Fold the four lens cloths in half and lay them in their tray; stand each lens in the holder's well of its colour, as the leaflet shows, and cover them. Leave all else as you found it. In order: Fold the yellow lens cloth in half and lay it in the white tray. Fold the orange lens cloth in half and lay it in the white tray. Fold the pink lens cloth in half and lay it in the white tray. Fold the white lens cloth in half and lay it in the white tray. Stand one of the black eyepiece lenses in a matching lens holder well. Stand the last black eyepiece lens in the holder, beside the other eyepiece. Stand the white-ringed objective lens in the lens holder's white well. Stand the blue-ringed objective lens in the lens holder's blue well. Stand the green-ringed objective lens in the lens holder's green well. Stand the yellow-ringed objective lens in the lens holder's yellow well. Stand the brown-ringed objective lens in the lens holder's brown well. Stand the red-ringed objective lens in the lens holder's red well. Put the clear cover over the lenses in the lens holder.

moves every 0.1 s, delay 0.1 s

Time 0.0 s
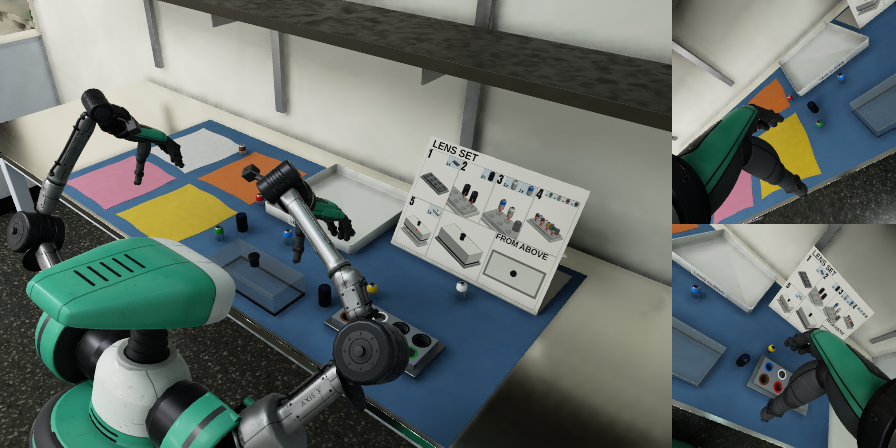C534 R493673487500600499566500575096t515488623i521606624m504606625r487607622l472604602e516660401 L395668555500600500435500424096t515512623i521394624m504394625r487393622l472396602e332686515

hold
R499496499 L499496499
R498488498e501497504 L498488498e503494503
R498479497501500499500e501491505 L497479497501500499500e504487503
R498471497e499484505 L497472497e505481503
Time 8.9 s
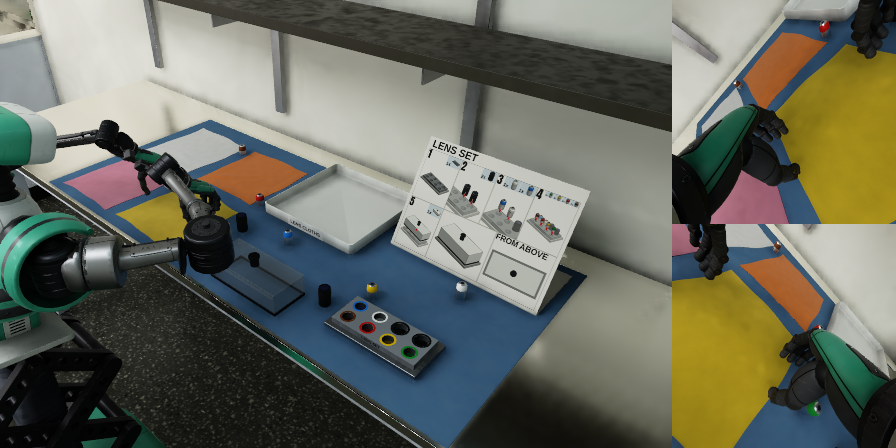C534 R405719584500600500548500588049t515515624i521579625m504580625r488580622l472582609e437675489 L369719619500600500420499440049t515486624i521421625m504421625r488420622l472418609e265687614

L500504499
hold
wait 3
R500501500 L500501500
R500503500 L500502500
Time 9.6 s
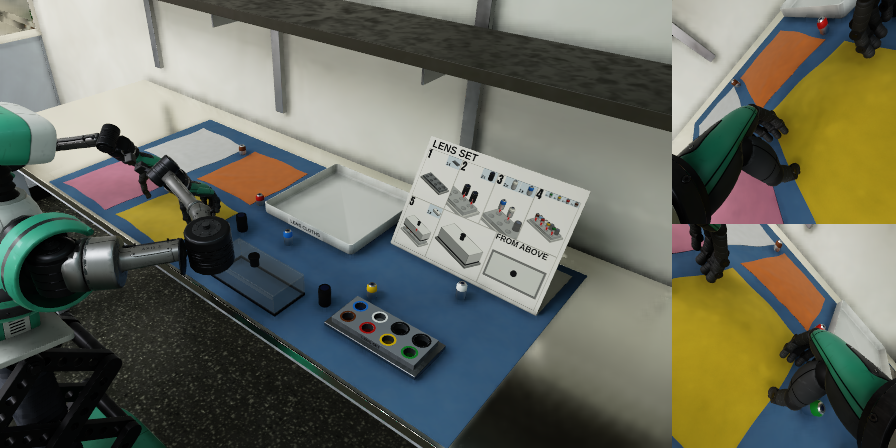C534 R405720584500600500548500588049t515515624i521579625m504580625r488580622l472582609e437675489 L369720618500600500420500440049t515486624i521421625m504421625r488420622l472418609e265687614

R499505499 L500505499
R499506499 L499506499
R498507500e500500500 L499507499
R498508500 L499507499
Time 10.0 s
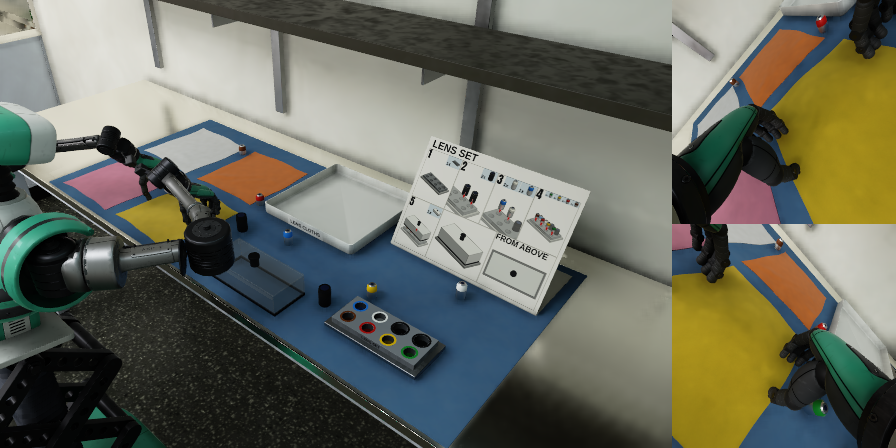C534 R404722584500600500548500588049t515515624i521579625m504580625r488580622l472582609e437676489 L369722618500600500420500440049t515486624i521421625m504421625r488420622l472418609e264688614

R498507500 L500507499
R499507499 L500507499
R499505500 L500505499
R499504500 L499504499
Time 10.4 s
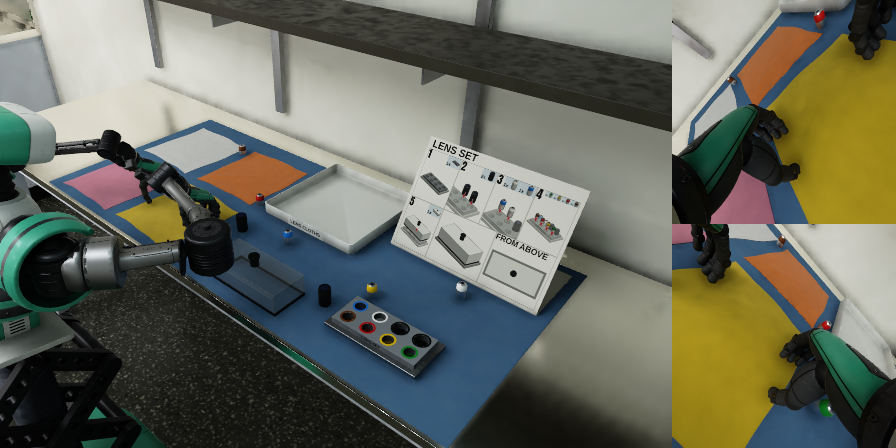C534 R404725584500600500548500588049t515515624i521579625m504580625r488580622l472582609e437676489 L369725618500600500420500440049t515486624i521421625m504421625r488420622l472418609e264689614

R499502500
R500501500 L500502499500500500500
Rt500499500m500499500
hold
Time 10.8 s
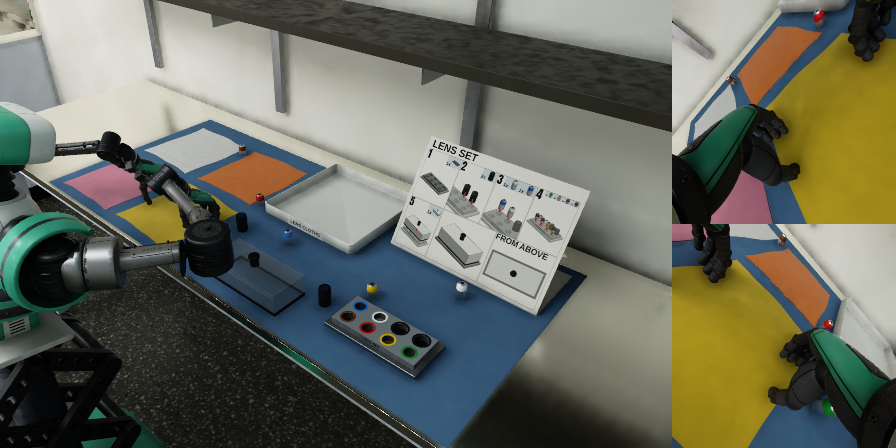C534 R404725584501600500548500588050t515515624i521579625m504580625r488580622l472582609e437677489 L369725618500600500420500440049t515486624i521421625m504421625r488420622l472418609e264689614

hold
R500502500501500500500 L499502499500500500500i501499500
Rt500502500i500497500m500497500r500497500l500497500 L499502499501500499500t500497500i500502500m500503500r500503500l500502500
R500502499501500500500t500506500m500499500r500494500l500494500 Lt500494500i500503500m500502500r500507500l500506500
Rt501518498i500491499m500496499 L500502500t501483497i500509499m500505499
Rt502528494i500487498m500493499r500496500l500496500 Lt502472494i500514498m500507499r500505500l500505500
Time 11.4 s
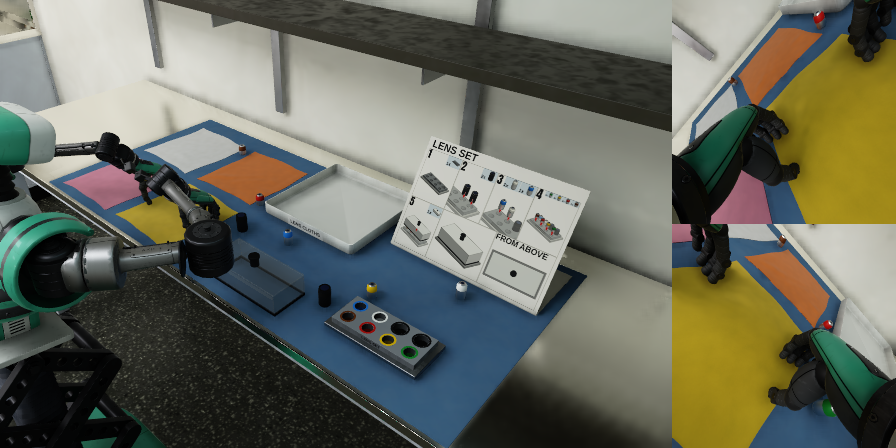C534 R403725583500600501548499588044t515517624i521575625m504577625r488575622l472577609e437677488 L368725617501600501420502440042t515481624i521425625m504423625r488425622l472423609e263689613

Rt502525495r500497500l500497500 Lt502477495r500504500l500504500
Rt501510498m500494500r500494500l500494500 Lt501492498m500505499r500506500l500506500
Rt499481504i500508502m500501501r500501500l500502500 Lt499504502i500502500m500505500r500507500l500507500
Rt498480505i500509502r500502500l500503500 Lt499507503i500500501
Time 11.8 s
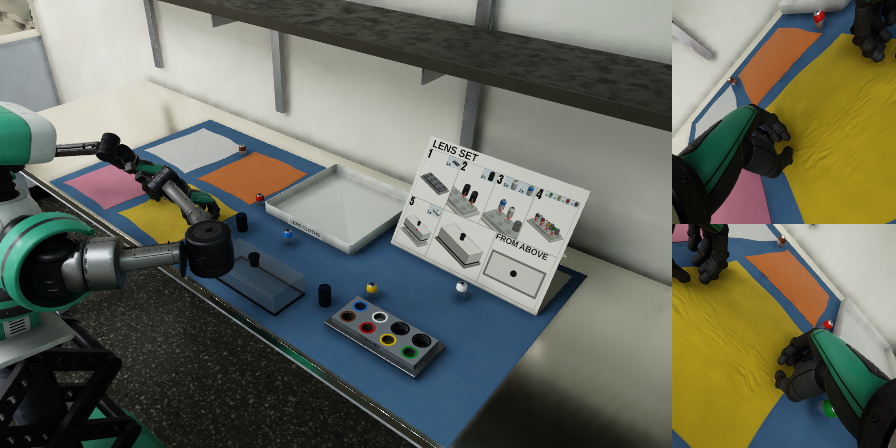C534 R404726584501600501548499588014t516539620i521565623m504572624r488570622l472572609e437677488 L369725618501600501420502440013t517461620i521436624m504429624r488431622l472429609e263689613

Rt499485503m500502501 Lt499508503i500497501m500502501r500501500l500501500
Rt499490501m500502501 Lt499511502i500494501m500499500r500495500l500495500
Rt499490501 Lt500513502i500492501m500497501r500492500l500493500
Rt499489501 Lt500512502i500492501l500494500
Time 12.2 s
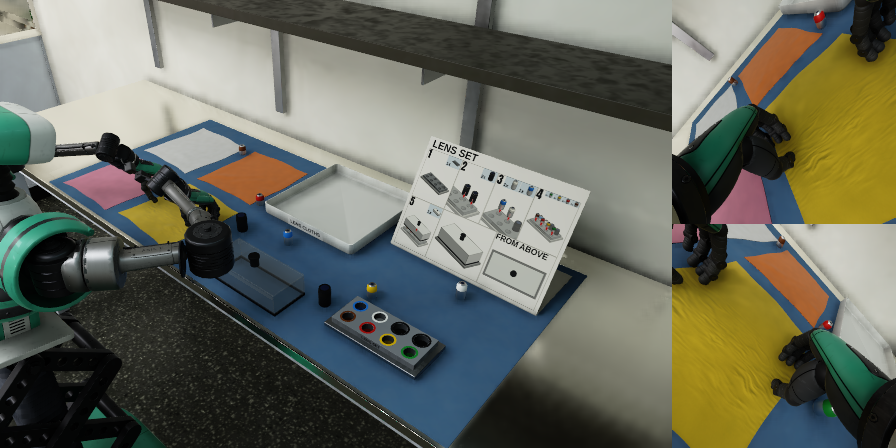C534 R404726584501600501548498588033t515525623i521573625m504573625r488573622l472576609e437677488 L368725618501600501420502440025t515471623i521432625m504429625r488429622l472427609e263689613

Rt499490502m499502501 Lt500511502i500493501m500496501
Rt499490502 Lt500512501i500495500
R499502499t499489502 Lt500512501i500497500
Rt499496501i500498500m500498500r500497500l500497500 Lt500506501i500502500m500502500r500503500l500502500
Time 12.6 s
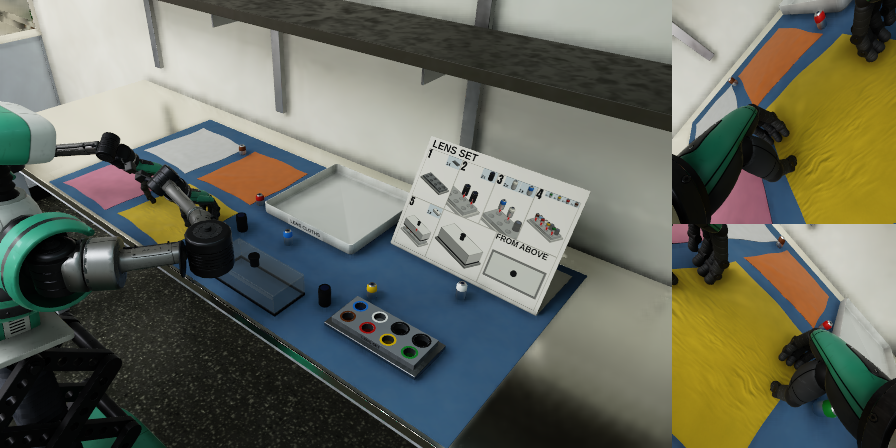C534 R404725584501600501548498588035t515523624i521573625m503573626r488573622l472576609e437677488 L369725618501600501420502440034t515475624i521425625m504427625r488426622l472424609e263689613

Rt500503500r500494500l500494500 Lt500497500m500501500r500505500l500505500
Rt501512497i500493499m501495498l500494500 Lt501485497i500508499m500504499
Rt502520495i500489498m501493498r500496500l500495500 Lt502475493i500512497m500506498
Rt501515496i500492498r500497500 Lt502476493i500512497m500507498r500502500l500502500
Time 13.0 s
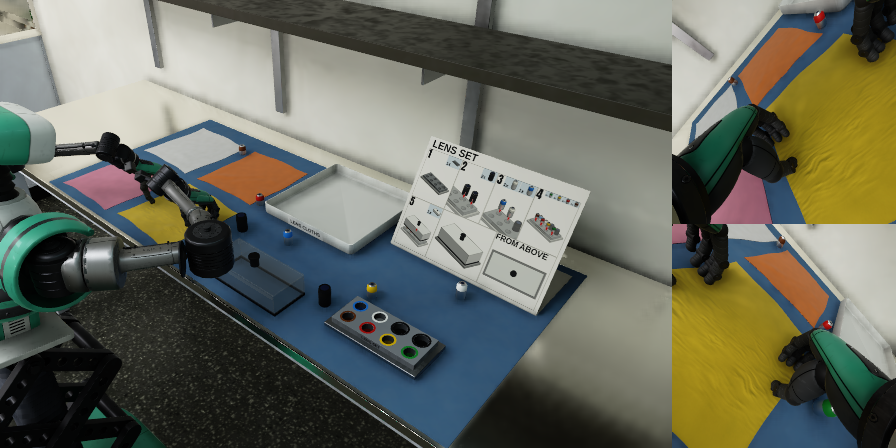C534 R403726584500600501548499588026t515528623i521568625m504570625r488568622l472570609e437677488 L368725618501600501420502440025t515469623i521430625m504429625r488431622l472429609e263689613

Rt500505499i500497500m500497500r500497500l500497500 Lt499513503i500497501m500500501r500498500l500498500
Rt499484504i500507502m500503502r500504500l500504500 Lm500497502
Rt499486504i500505502m499501502r500502500l500502500 Lt499514505i500494502m500497502r500502500l500502500
Lt499506502i500499501m500501501r500502500l500502500
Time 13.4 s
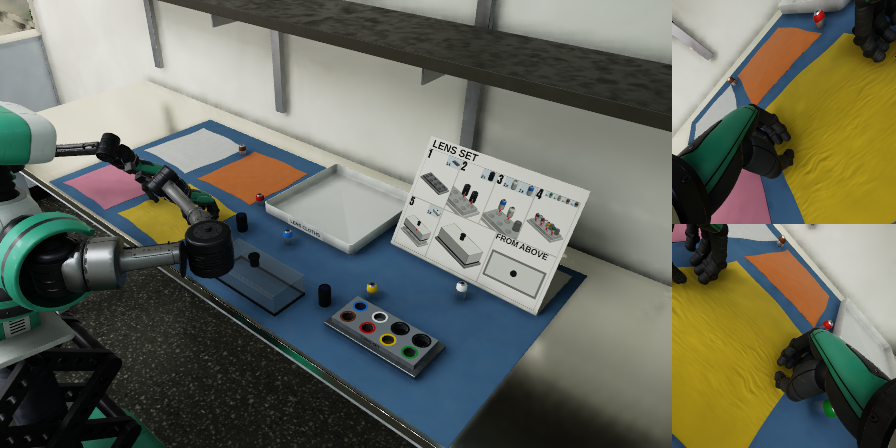C534 R404726584501600501548498588021t516531623i521567625m504568625r488569622l472571609e437677488 L368725618501600501420502440024t515471623i521432625m504431625r488430622l472428609e263689613

Rt499498501i500498500m500497500r500496500l500496500 Lt500500501i500503500m500504500r500505500l501505500
Rt500507498i500495498r500494500l500494500 Lt500501500i500499500m499500500r500504500l501504500
Rt502518494i500490497m500495498 Lt501488497i500505499m500503499r500505500l500504500
Rt502523492i500489497m500494498l501497500 Lt502477492i500511497m500505498l500503500
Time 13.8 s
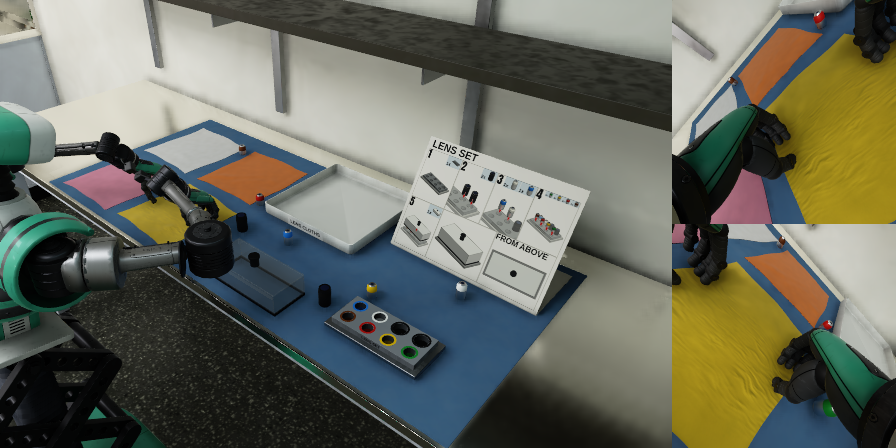C534 R404726584501600501548498588011t516537622i521562624m504566625r488563622l472565609e437677488 L368725618501600501420502440021t515469624i521433625m504433625r488436622l473434609e263689613

Rt502522491i500489497m500493498 Lt503469487i499516495m501508497
Rt502515493i500491497m500493498r500498500l500498500 Lt503478490i499514496m500507498r500501500l500502500
Rt498483506i500504502m500499501r500499500l500499500 Lt502488495i500509497m500506499r500502500l500502500
Rt499491505i499501501r500497500l500497500 Lt499520508i501497503m500499503r500501500l500501500
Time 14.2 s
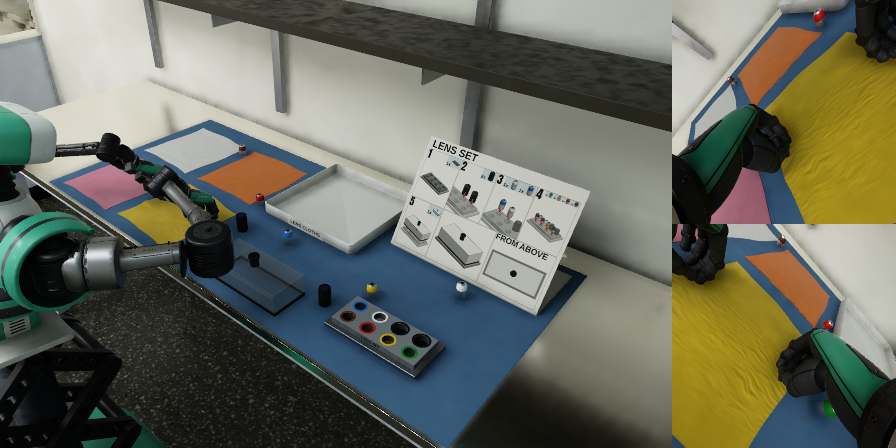C534 R404726584501600501548499588000t516551617i521558623m504560623r488561622l472563609e437677488 L368725618501600501420502440000t516448617i520441623m504441622r488438622l472436609e263689613

Rt499484506i500503502m500502502r500501500l500501500 Lt500510505i500500501m500497502r500503500l500503500
Ri500503502 Lt499517506i500497502m500497502r500499500l500499500
Rt500496502i500499501m500497501r500498500l500498500 Lt499505502i500501501m500502501r500502500l500502500
Rt501508498i500497499m500499500r500495500l500495500 Lt500499500i500501500m500501500r500504500l500504500
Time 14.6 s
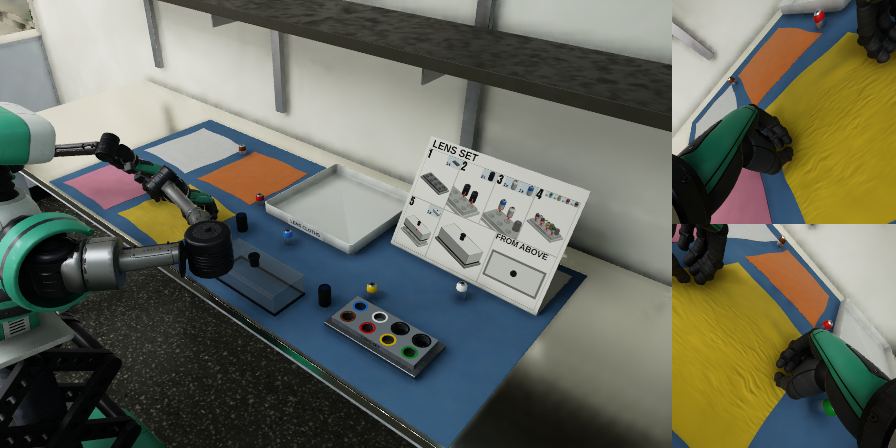C534 R404726584501600501548498588008t515537623i521559625m504560625r488562622l472564609e437677488 L368725618501600501420502440007t515463623i521441625m504440625r488439622l472437609e263689613

Rt502520492i499491496m500496498 Lt501486496i500506498m500503499r500505500l500505500
Rt503525489i499488495m500494497r500496500l500497500 Lt502479492i499510496m500505498r500504500l500504500
Rt503522489i499488495m500493497 Lt503475488i499513494m500507497
Lt503479489i499513494m500507497r500502500
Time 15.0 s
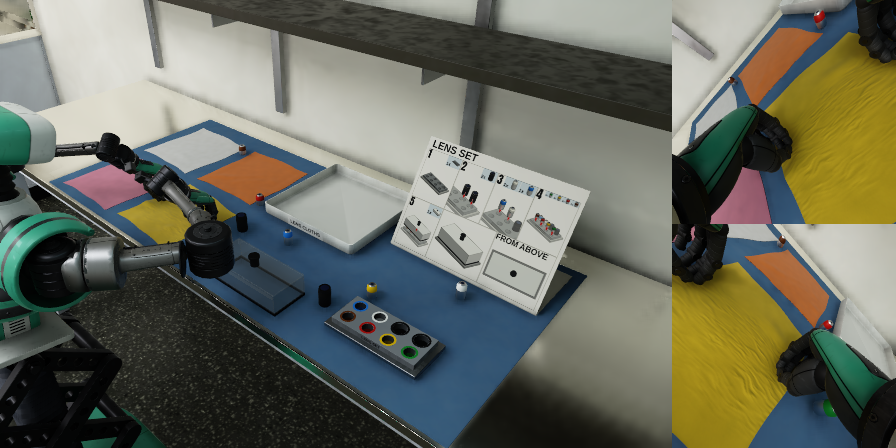C534 R404726584501600501548499588000t515549620i520556624m504556623r488556622l472558609e437677488 L369725618501600501420502440000t515452620i521444624m504444624r488444622l472443610e263689613

Rt500491505i501500502m500500503r500495500l500495500 Lt500510504i501499501m500499502r500502500l500503500
Rt500492505r500495500l500495500 Lt500508505i501501501m500501502r500505500l500506500
Rt500495504i501498501m500498502r500494500l501494500 Lt500506504i500502501m500502502r500505500l500506500
Rt501502501i500495500m500496500r500495500l501495500 Lt500500502i500503501m500504501r500505500l501505500
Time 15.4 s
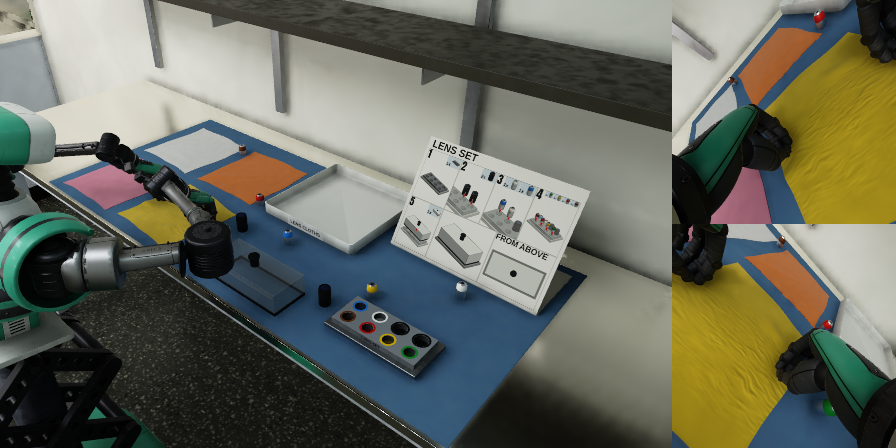C534 R404726584501600501548498588000t514543624i521555625m504554625r488550622l472553609e437677488 L368725618501600501420502439000t515457624i521444625m504446625r488449622l472448610e263689613

Rt501503500i500495500m500495500 Lt500497500i500505500m500505500r500504500
Rt501504500i500494499m500495500 Lt500496500i500506500m500506500
Ri500493498m500494500 Li500507499m500501499
Rt502512495i499491497m501496498 Lt501495499m500502499
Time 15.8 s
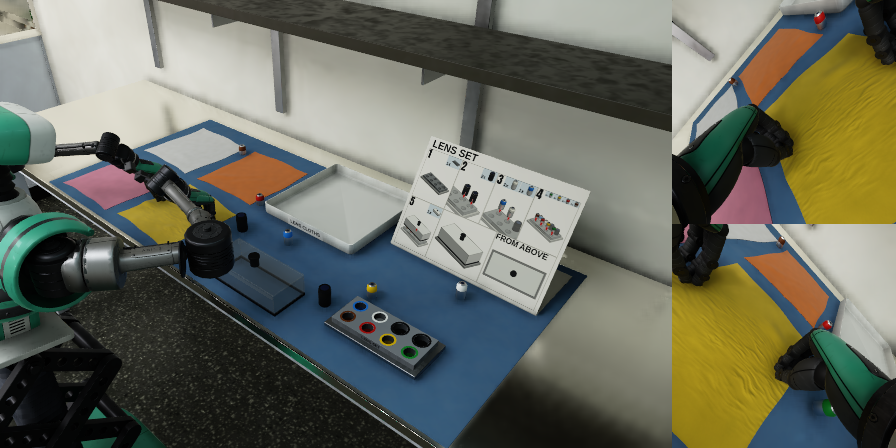C534 R404725584501600502548498588000t514543625i521553626m504551626r488547622l473549609e437677488 L369725618502600502420502440000t514457625i521447626m504448627r488453622l473451610e263689613

Rt503527488i498483493m501491495 Lt502484494i499511496m501508497
Rt505537481i497478490m501489494 Lt504471487i498517493m501511496
Rt506534483 Lt505464482i497521490m501512495
hold
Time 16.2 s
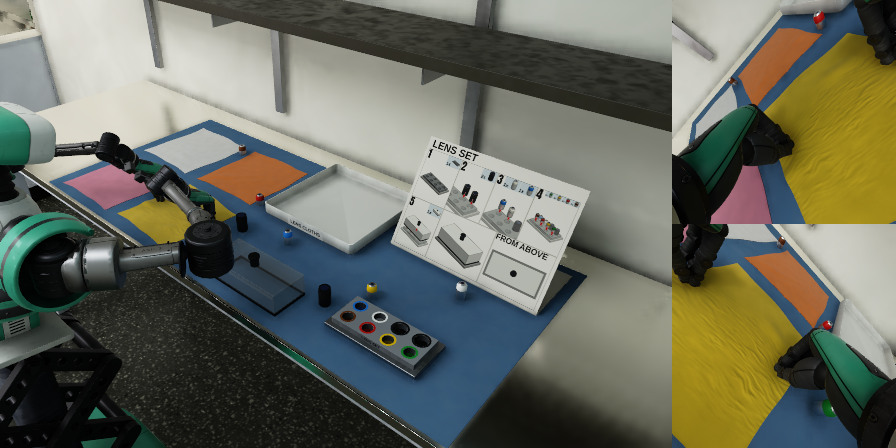C534 R404725584501600502548498588000t513551623i522552626m502548625r488547622l473549609e437677488 L368725617501600501420502440000t513454625i521449626m504452625r488453622l473451610e263689613

Li498521490
hold
Ri496478490
hold
Rm503491495
hold
